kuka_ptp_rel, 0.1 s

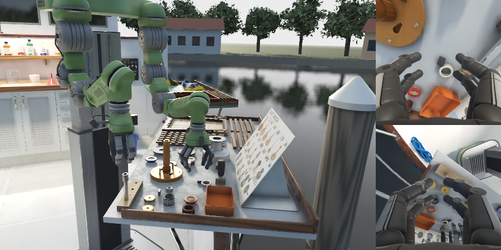R joints 11 -25 85 54 117 152 -55, 463 -272 190, 0 0 -100, -94 33 0, 17, tips 18 -16 147, 18 17 147, -18 17 147, -18 -17 147. L joints -19 2 32 73 129 136 31, 491 59 67, 0 0 -100, 44 90 0, 60, tips 18 38 147, 18 -38 147, -18 -38 147, -18 37 146. Torso joints 846. Base. Camera 1178 -772 549, -64 72 -28, 74 67 2

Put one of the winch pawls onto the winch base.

R: GRIP(16.7)
L: PTP_REL {A1 -0.23, A2 0.75, A3 -1.17, A4 0.60, A5 -0.33, A6 0.42, A7 7.87}
L: GRIP(60.1)
